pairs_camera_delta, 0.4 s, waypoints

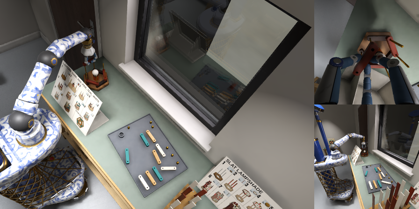R -485 -310 1620, -15 53 83, 71 65 -28, 21, tips 0 -22 146, 13 10 145, -13 10 145. Base. Camera 1423, 15 -53 -83

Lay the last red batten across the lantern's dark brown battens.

position x=-7 y=+26 z=+41 grip=-15 thumb thumb_x=+0 thumb_y=+7 thumb_z=-2 index index_x=-1 index_y=-3 index_z=-1 middle middle_x=+2 middle_y=-3 middle_z=-1 | base forward=+0 left=+0 turn_left=+0.0
